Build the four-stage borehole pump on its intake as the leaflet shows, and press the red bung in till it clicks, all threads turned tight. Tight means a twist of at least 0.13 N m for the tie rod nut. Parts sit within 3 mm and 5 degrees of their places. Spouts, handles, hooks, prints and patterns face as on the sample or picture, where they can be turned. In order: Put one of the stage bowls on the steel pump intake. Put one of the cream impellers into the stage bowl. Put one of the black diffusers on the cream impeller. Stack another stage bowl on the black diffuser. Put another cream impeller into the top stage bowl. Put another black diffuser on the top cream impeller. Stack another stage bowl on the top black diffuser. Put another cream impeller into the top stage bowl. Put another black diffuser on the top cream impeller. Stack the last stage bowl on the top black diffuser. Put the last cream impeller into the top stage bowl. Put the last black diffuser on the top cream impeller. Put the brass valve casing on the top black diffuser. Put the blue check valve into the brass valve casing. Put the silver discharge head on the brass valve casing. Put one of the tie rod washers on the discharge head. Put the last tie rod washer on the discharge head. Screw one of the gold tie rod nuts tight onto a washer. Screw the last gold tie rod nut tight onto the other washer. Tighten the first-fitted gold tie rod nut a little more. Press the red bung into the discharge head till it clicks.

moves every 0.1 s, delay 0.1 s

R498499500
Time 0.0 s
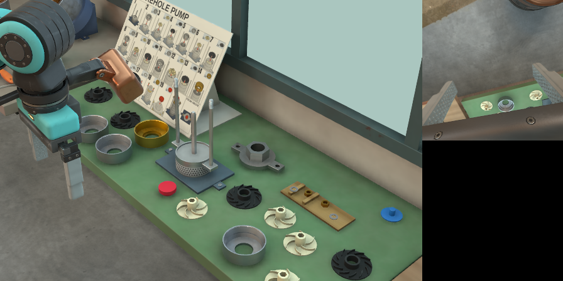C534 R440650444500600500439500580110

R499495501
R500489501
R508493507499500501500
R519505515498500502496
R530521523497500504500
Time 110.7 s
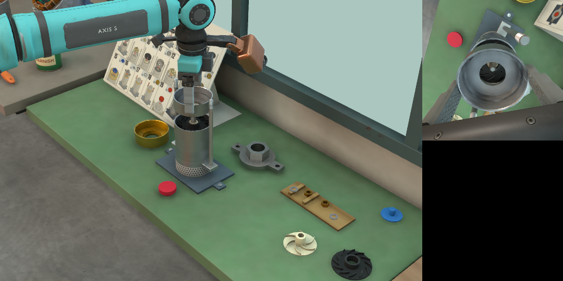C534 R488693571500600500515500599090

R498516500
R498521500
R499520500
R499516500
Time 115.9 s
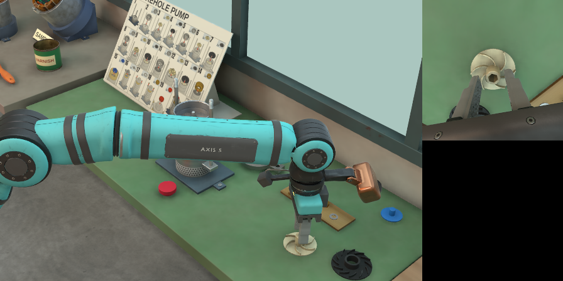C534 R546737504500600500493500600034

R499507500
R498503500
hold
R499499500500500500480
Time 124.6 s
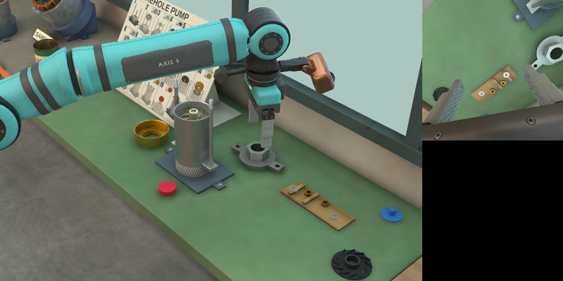C534 R526693533500600501476499597087

R541536457499482500500
R541537457500482500500
R540538458500482499500
R540539458500482499500
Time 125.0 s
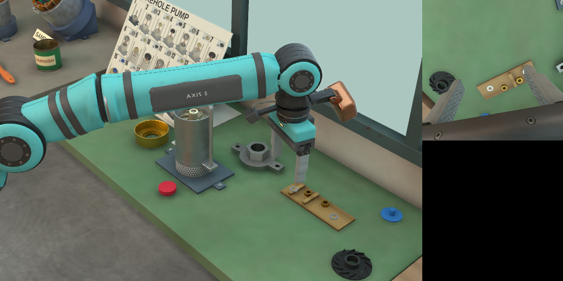C534 R540706519500600500456500590087

R539539459500482500500
R539540459500482500500
R539541459500482500500
R537542461500482500500
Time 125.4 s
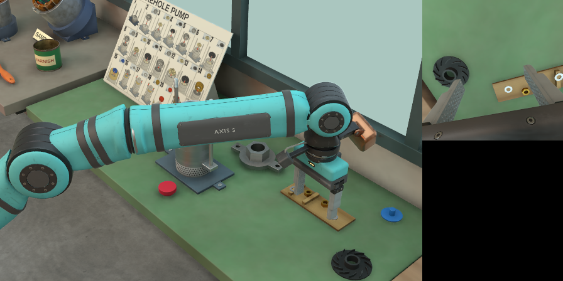C534 R554719505500600500438500579087

R534540464500483500500
R527534472500486500500
R519526479500490499500
R510515489
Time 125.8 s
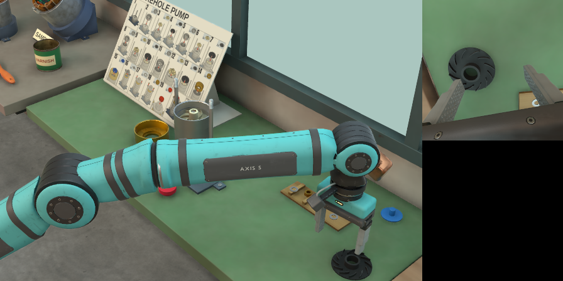C534 R565733494499600501425499566087

R503506495
hold
hold
hold
R499504500
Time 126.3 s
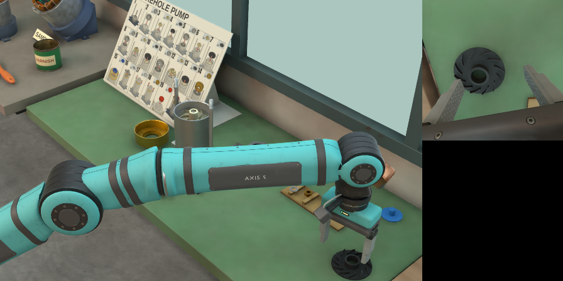C534 R567735492500600501423500563087

R498508500499500500500
R498512500
R498511500
hold
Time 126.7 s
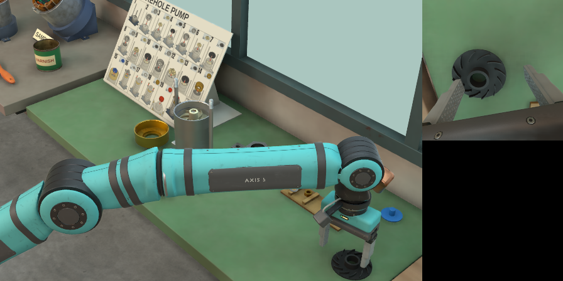C534 R567739492500600500423500563087

hold
R499499500
R499498500500500500460
R499498500500500500460
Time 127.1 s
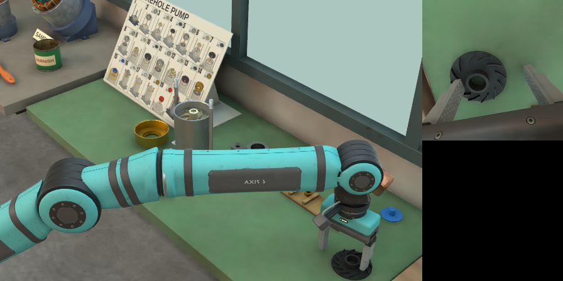C534 R567740492500600500423500563085

R498498500500500500460
R498498500500500500473
hold
hold
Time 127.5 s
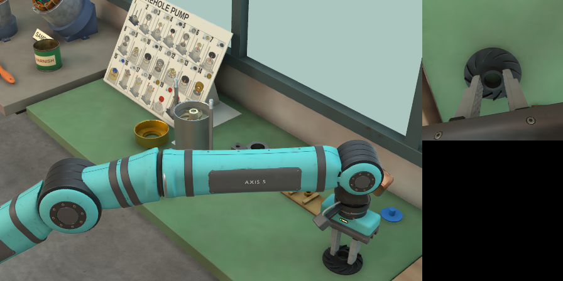C534 R567740492500600500423500563030

hold
R499498501500500500494
hold
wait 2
R498498500
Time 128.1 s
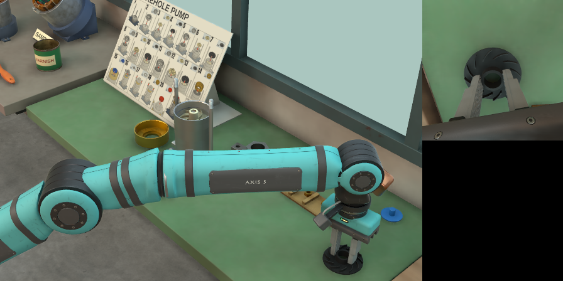C534 R567740492500600500423500563030

hold
R498494500
R497485502
R491474508
R481463518
R471456527
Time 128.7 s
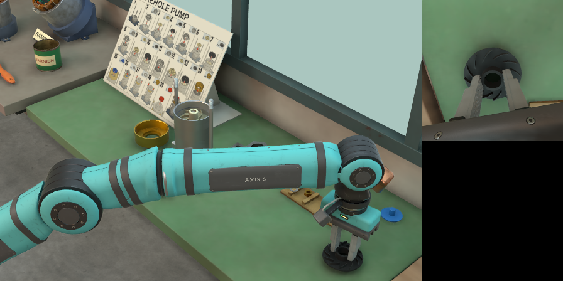C534 R567737493499600500423500563030

R465452533
R463453536
R462454537
R461455539
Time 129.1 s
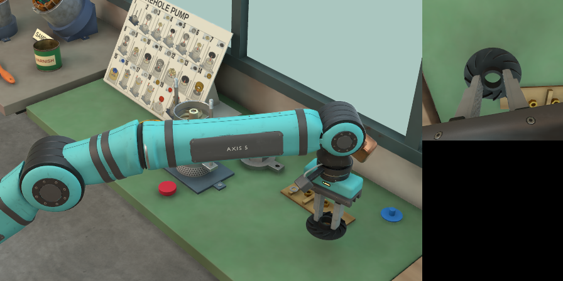C534 R557723502500600499423500563030

R459455539
R459455540
R459456540
R459457540
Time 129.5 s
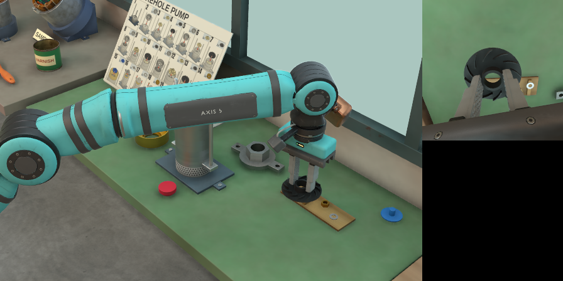C534 R544708515500600499423500563030

R459458540
R458459541
R458460542
R457461542
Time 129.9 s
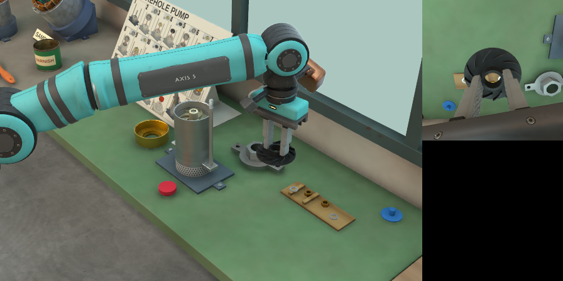C534 R531695528500600499423500563030

R456462542
R456463543
R455465543
R455468544
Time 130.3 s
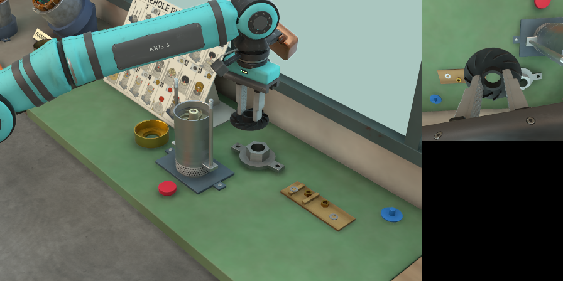C534 R517682542500600499423500563030

R454470545
R453475546
R451484548
R454499544501499500500
